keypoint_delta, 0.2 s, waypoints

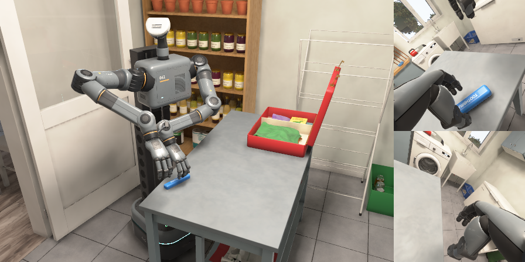R -152 762 1185, 0 100 0, 49 0 -87, 57, tips 17 10 124, 27 83 125, 6 83 125, -16 83 121. L -114 889 1363, -1 100 0, -67 0 74, 56, tips 17 -10 124, 27 -83 125, 6 -83 124, -16 -84 121. Base. Camera 1748, -1 44 90, 100 2 0

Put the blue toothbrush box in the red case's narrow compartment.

R500500500498500504503500496t500500500i500500500m500500500r500500500 L503515499496500503504500497t500500500i500499500m500501500r500500500 B500500500
